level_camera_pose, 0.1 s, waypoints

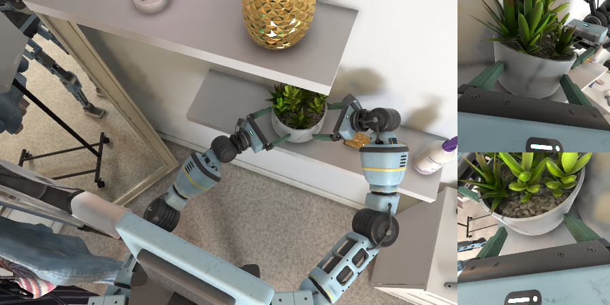R 212 1003 502, -67 65 35, 45 -1 89, 110. L 60 1005 506, 87 12 48, 48 0 -88, 110. Camera 1075, -10 92 37, 99 11 0
R553751376433565535545499589110 L515751376587512548548500412110

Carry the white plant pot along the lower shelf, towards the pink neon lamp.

R547751375428564527535500594108 L520752374589514544544500410110
